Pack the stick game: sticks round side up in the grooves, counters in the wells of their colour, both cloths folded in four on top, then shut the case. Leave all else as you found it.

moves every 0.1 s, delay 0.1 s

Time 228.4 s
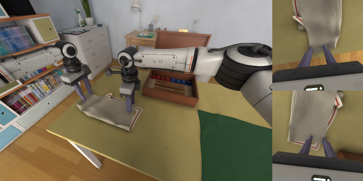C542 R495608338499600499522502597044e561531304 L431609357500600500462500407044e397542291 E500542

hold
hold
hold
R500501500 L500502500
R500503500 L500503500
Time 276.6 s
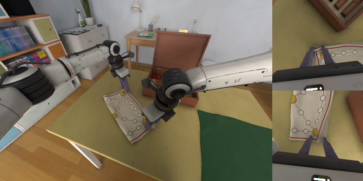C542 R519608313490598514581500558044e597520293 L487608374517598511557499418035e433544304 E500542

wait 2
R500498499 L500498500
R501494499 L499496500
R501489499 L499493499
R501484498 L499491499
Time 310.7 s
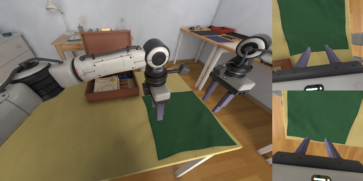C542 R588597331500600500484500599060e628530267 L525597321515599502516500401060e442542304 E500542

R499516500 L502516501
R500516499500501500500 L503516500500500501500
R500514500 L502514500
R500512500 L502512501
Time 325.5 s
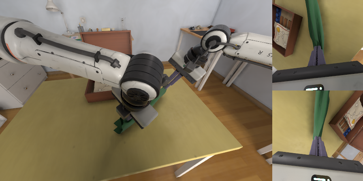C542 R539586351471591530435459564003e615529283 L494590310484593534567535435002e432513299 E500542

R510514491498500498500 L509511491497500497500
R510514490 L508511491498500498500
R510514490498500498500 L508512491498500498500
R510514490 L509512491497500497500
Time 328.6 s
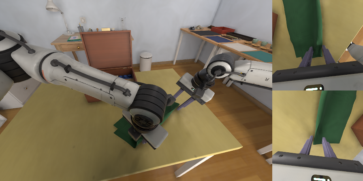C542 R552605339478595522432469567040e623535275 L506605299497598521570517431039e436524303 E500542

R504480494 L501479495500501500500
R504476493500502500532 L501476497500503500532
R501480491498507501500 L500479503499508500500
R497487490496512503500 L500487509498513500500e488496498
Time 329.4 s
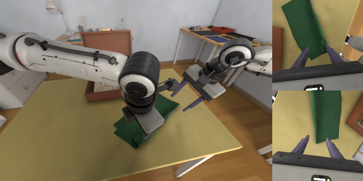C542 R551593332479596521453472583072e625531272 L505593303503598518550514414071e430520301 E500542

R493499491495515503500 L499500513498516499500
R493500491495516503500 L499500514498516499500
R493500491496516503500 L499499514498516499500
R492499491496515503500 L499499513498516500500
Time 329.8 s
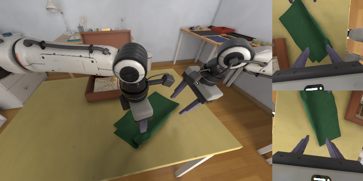C542 R548593328480596519475476594072e624530273 L505593309509599513527510404071e425524301 E500542

R492499492495515503500e497494503 L499499513498516500500
R493499492495515503500 L499500514498516499500
R493499491496515503500 L498500514498516499500
R492499491496515503500 L498499513498517499500
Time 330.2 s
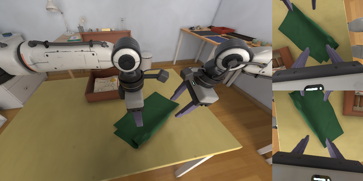C542 R545593324480596518499482598072e623529274 L505593315512599507503506400071e422527301 E500542

R492499491495515503500 L499499513498517499500
R492499491495515503500 L498499514498516499500
R493499492496516503500 L498499514499516499500
R493499492496516503500 L498500513499516499500e503502501
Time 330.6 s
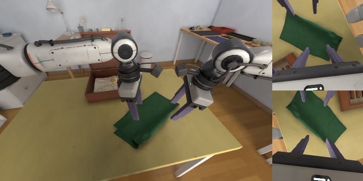C542 R541592320479597516522489597072e622528275 L504592321515599500478503402071e421530301 E500542

R492500491496515503500 L499500513498516499500e504501501
R492500491495515503500 L499499513498516499500
R491501491496515503500 L499501513498516499500
R490503491497515502500 L500503513499516500500
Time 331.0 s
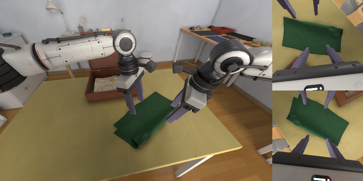C542 R538592317479597515545496589072e621528276 L503592327516599493455501411071e423531302 E500542

R487508492498515502500 L504508512500515500500
R485513493498514501500e490498511 L507513512500514500500
R486514494499512500500e490496511 L507513510500512500500
R489511495500509500500 L506511508501509500500
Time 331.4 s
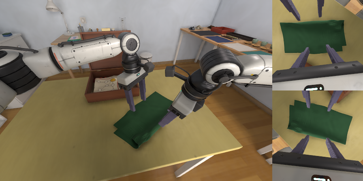C542 R532596313480597516563500577072e618527279 L505596332513598488436500423071e429534303 E500542

R492507497500506501500 L504508505501506500500
R495505498500504501500 L503505503500504500500
R498503499500502500500 L501503502500502500500
hold
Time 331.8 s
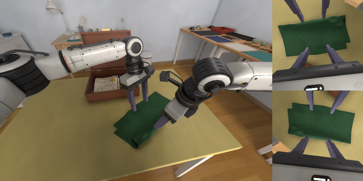C542 R529599312481597518570500571072e614527282 L507599334512598487430500429071e434536304 E500542

L500500500
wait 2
R499501501 L501501500
R499502501 L501502499
R499504502 L501504499
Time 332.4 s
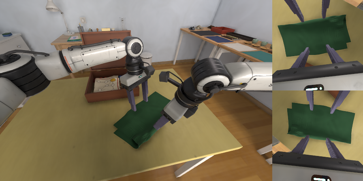C542 R529599312481597518570500571072e614527283 L507599334512598488430500429071e434537304 E500542

R499505504 L502505499501500500500
R499506505501500501500 L503507498
R498507505 L503508498
R498507505 L503508499500500501500
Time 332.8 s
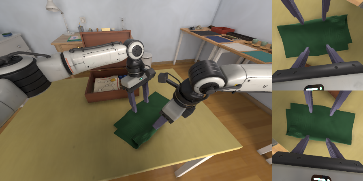C542 R528601314481596519570500571072e614528283 L508601333512599488430501429071e434538304 E500542

R498507505 L503508499
R498508504 L503508498
R498508504 L502507499501500500500
R498508503 L501507499
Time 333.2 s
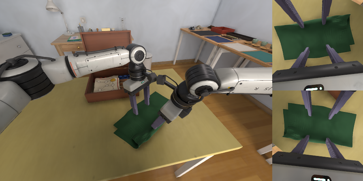C542 R527605316481596519570500571072e613530285 L509605333511599489430500429071e435540304 E500542

R499507502 L501507499
R499504501 L500505500
R499503501 L500503500
hold
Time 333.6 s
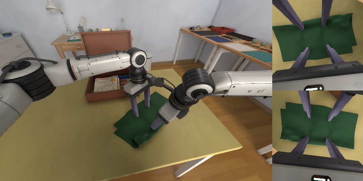C542 R527607317481596519570500571072e612531286 L509608332511599489430500429071e435541304 E500542

hold
hold
L500501500
R500502500 L501502500
R499504500 L501504499
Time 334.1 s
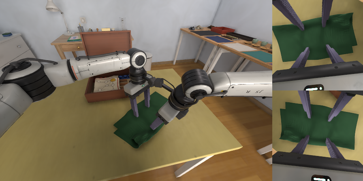C542 R527608317481596519570500571072e612532286 L509608332511599489430500429071e435541304 E500542

R499505501 L501504499
R499504501 L500504500
R500505501 L500505500
L500505499
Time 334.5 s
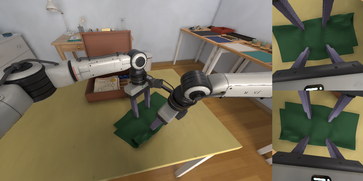C542 R526609317481596519570500571072e611532286 L510609333511599490430501429072e436542305 E500542

R500504501
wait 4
R500504501501500500493 L500505499499500500493
hold
L500504499
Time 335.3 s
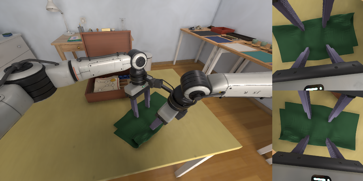C542 R526609317480596520570500572072e612532286 L510609333511599489430500429072e436542305 E500542

R501504501500501500500 L500504500500500500504
L500505500500500500504
hold
R501504500500500500494 L500505500499500500504
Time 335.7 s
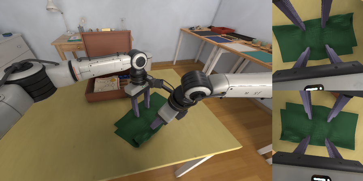C542 R526609317480596520570500571065e612533286 L510609332511599490430500429065e436542305 E500542

hold
R500505500
L500505499500500500500
R501505500499500499493 L500505499500500500504
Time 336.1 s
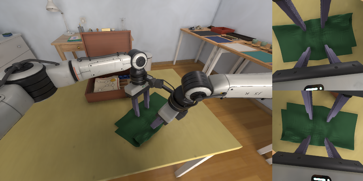C542 R526609317480596520570500571059e612533286 L510609333511599489430500429060e436542305 E500542

hold
hold
R501504500
R501504500500500500494 L500505500499500500492
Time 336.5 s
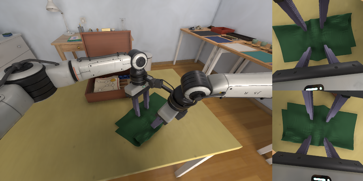C542 R526609317480596520570500571053e612533286 L510609332511599490430500429054e436542305 E500542

hold
R501505500
hold
R501505500499500499493 L500505500500500500494
hold
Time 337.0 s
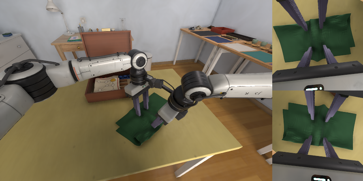C542 R526609317480596520570500571048e612533286 L510609332511599489430500429047e436542305 E500542

hold
hold
R501505500500500500493 L499505500499500500493
hold
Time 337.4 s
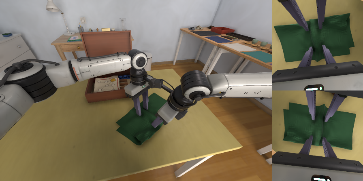C542 R526609317480596520570500571035e612533286 L510609332511599490430500429035e436542305 E500542

hold
L500506500
R501505500499500499494 L500506500500500500494
hold
L499505500
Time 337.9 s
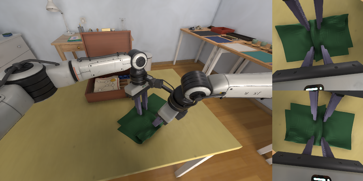C542 R526609317480596519570500571030e612533286 L510609332511599490430501429030e436542305 E500542

R501505500500501500500
R501505500500501500493 L499505500500500500493
hold
hold
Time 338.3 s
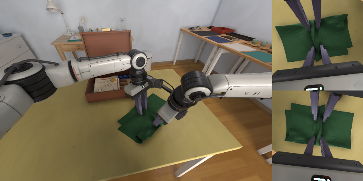C542 R526609317480596520570500571024e612533286 L510609332511599490430501429023e436542305 E500542

hold
R501505500499500500492 L500506500499500500493
hold
R501505500500500499500 L500505501
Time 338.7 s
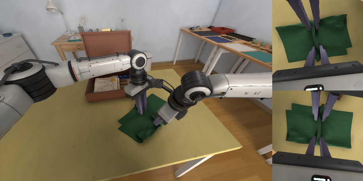C542 R526609317480596520570500571017e612533286 L510609332511599489430501429018e436542305 E500542

hold
R501505500499500500491 L500505500500500500491
R501505501499500500491 L500505500500499500491
R501505501500500499493 L500506501500499500495
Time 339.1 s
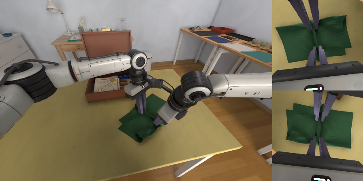C542 R526609317480596519570500571013e612533286 L510609332511599489430501429010e436542305 E500542

R501505501500500499493 L500505501500500500495
R501505500500500500494
hold
hold
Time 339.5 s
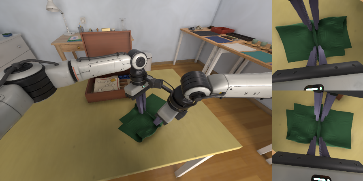C542 R526609317480596520570500571013e612533286 L510609332511599490430501429008e436542305 E500542

L500506501
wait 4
R501501501 L500501501
R501496501 L500497501
R501492500 L500493501
R501490499 L500490500
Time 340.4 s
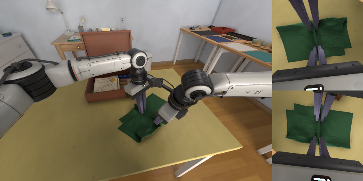C542 R526608317480596520570500571012e612532286 L510608332511599489430500429006e436542304 E500542

R500490499 L499489500
R500490500 L499489500
R500490500 L500490501
R501490500 L500490501500500500490
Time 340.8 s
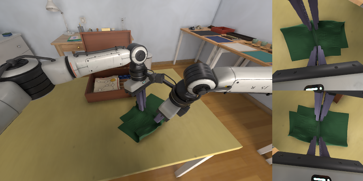C542 R526603317480596520570500571012e612530285 L510603332511599490430501429005e435540304 E500542

R501491500 L500490500
R500491499 L499491500
L499494500
R500498500 L500498501
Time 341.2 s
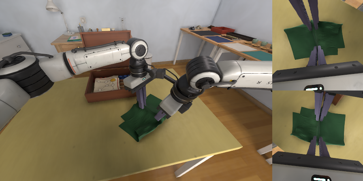C542 R526599317480596520570500571012e612529285 L510599332511599489430501429004e436538304 E500542

hold
hold
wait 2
R500499500499498499500 L500497500500498500500
R500495500499495499500 L499493500500496500500
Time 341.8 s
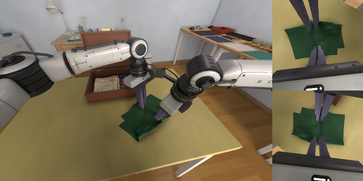C542 R526599317480596520570500571012e612528285 L510599332511599489430501429004e436537304 E500542

R501489500499496500500 L499487500500496500500
R501484500500497500500 L499483500499497501500
R501479501500498500500 L499479500499498501500
R501476501500498500500 L499476501500498500500e499485498
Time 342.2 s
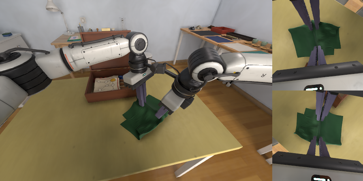C542 R526594317479596518566500575012e612527284 L510594332512599489434500425004e436535304 E500542

R501475501499498500500 L499475500500497500500
R501475501499498499500e498487498 L499475501500497500500
R501476500500497499500e498488498 L499475501500498500500
R500476501500497500500e499488497 L498475500500498500500
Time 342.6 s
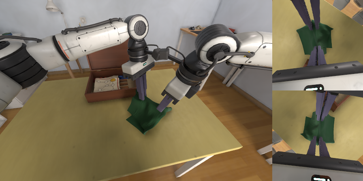C542 R527583318479596517564500577012e612522283 L509583332512599490436500423004e436529304 E500542

R499477502500497500500e497490499 L497476500501497500500
R498478503501496499500 L495478501502495499500
R495480505503493498500 L492479502503493498500
R493482506504491497500 L488481502503491498500
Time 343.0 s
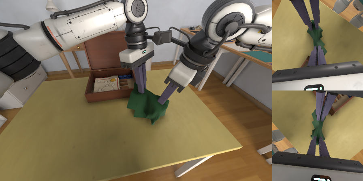C542 R526573319478596517560499580012e611518283 L508573332513599492440501420004e435524302 E500542

R491484508505490496500 L485484502504490497500
R489485509506489496500 L483485502506489497500
R488486510506488497500 L483485503506488497500
R489486510506488497500 L483485502506488497500
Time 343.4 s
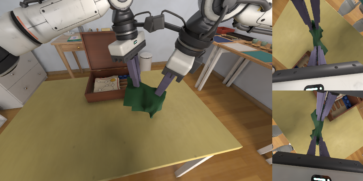C542 R522565322480596521547491588012e606514285 L502566333518598501453510412004e426521300 E500542

R489486511506489497500 L483486502506488497500e476490490
R488486511507489497500 L483486502507488498500
R487487511507488498500 L483486503507488498500
R486488512507488498500 L482488503507488499500
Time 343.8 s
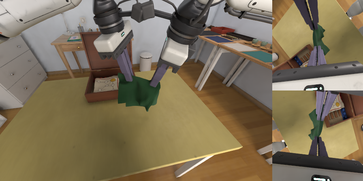C542 R517559327480595526530480593005e600511288 L496559334521597514470520407004e415517296 E500542

R484491513507488499500 L481491504506487499500
R483493514508488499500 L480493505507487499500
R482496516508488499500 L479495505507488499500
R480497516508487499500 L478497505507488500500
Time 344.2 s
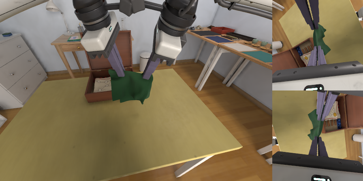C542 R510555332477592532512470595005e595510290 L488555335519594528488531405004e408515292 E500542

R479498516508487500500 L478498506507487500500
R480498516508488501500 L479497506507487501500
R482498515507489501500 L481497505507488501500
R485498513506491501500 L484498504506490501500
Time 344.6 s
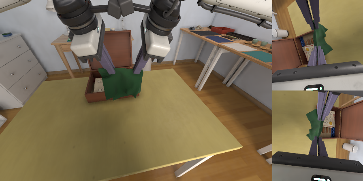C542 R501554339470588537494460591005e591511293 L478553338513590541506541409004e401515288 E500542

R489498510504494501500 L488499503504493501500
R494499507503496500500 L493499502502496501500
R498500504502498500500
hold
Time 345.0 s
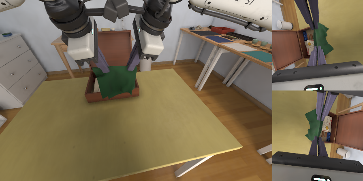C542 R495553343466586539484454587005e588513294 L473553339507587548516547413004e399514286 E500542

hold
hold
hold
hold
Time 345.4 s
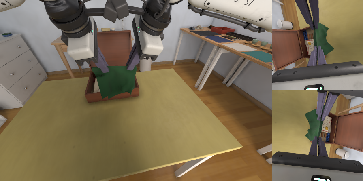C542 R495553343465585539484453587005e588513295 L473553339507587548516547413004e399514286 E500542

hold
hold
hold
hold
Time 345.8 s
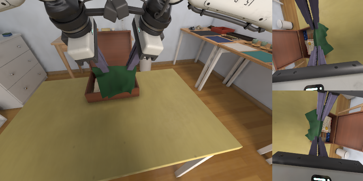C542 R495553343465585539484453587005e588513295 L473553339507587548516547413004e399514286 E500542

hold
hold
hold
hold
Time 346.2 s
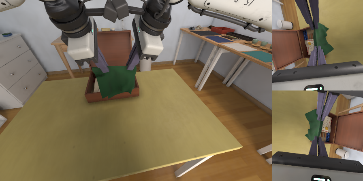C542 R495553343465585539484453587005e588513295 L473553339507587548516547413004e399514286 E500542

hold
hold
hold
hold
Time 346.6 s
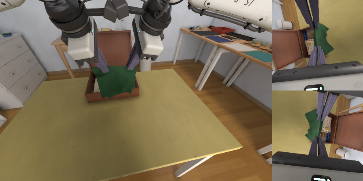C542 R495553343465585539484453587005e588513295 L473553339507587548516547413004e399514286 E500542

hold
R500501505501500501500 L499500503501500500500
R499500509502500501500e501499499 L498499507502500500500
R499500516503501501500 L497499514503500501500e500498499
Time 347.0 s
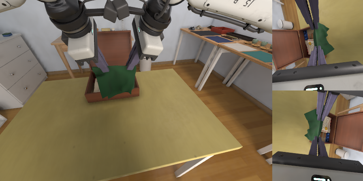C542 R495553344464584540484452586005e588513295 L473553340507587549516548414004e399514286 E500542

R497499522505501501500 L496499521504500501500
R496500528506500501500 L496498526506500501500
R496500532507500501500 L495498530507500501500
R496499533507501501500 L494498532507501501500
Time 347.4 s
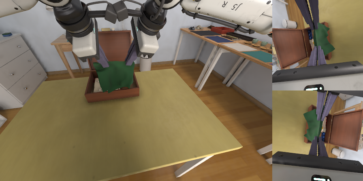C542 R493552354463581546485446583005e586513295 L471552350506583555515554417004e399514287 E500542

R495498533507501501500 L494498532507500501500
R495499533508501502500 L494499532508500502500
R496499533508500502500 L495498532508500502500
R496499532507500501500 L495499531507500501500e502502502
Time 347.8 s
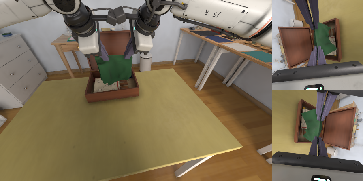C542 R490552367462575554486438577005e582516298 L469551364504577563514562423004e400517288 E500542

R496501531507501501500 L494500530507501501500
R496503529507501501500 L495501528507501501500
R497504528507500501500 L496504526507500501500
R497505526507500502500 L496505524507500501500
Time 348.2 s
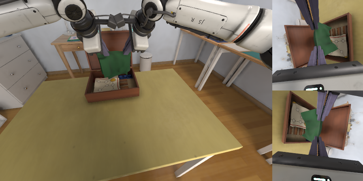C542 R488552380461569560487431571005e578519300 L466552376503571570513570429004e401518290 E500542

R497506524507501502500 L496506523506500501500
R497507524507501501500 L496506522506500501500
R497507524506501501500 L496506522506500502500
R498507522506501501500 L497507522506500502500
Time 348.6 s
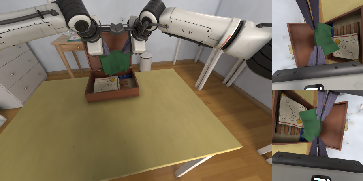C542 R486554390459563567488424564005e574523301 L464554386502565576512576436004e402522291 E500542

R498508520506500501500 L497508520506500501500
R498509518505500501500 L497509517505501501500
R498510515505500501500 L497509515505501501500
R499510513505501501500 L498511513504500500500e501506502
